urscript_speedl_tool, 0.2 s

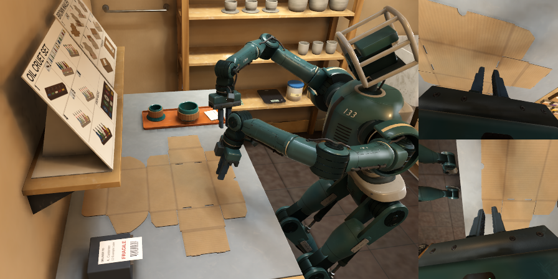R 76 708 1170, 3 99 -14, -91 -3 -42, 17. L 59 773 957, -25 97 -5, 17 -1 -99, 18. Base. Camera 1728, 2 55 83, 100 -3 0

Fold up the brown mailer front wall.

speedl(in_tool([0.013, 0.130, 0.072, -0.21, 0.22, 1.20]), a=5) # right
rq_move(255) # right
speedl(in_tool([0.010, -0.020, 0.032, 0.00, 0.00, 0.00]), a=5) # left
rq_move(254) # left
set_base([0.000, 0.000, 0.00])
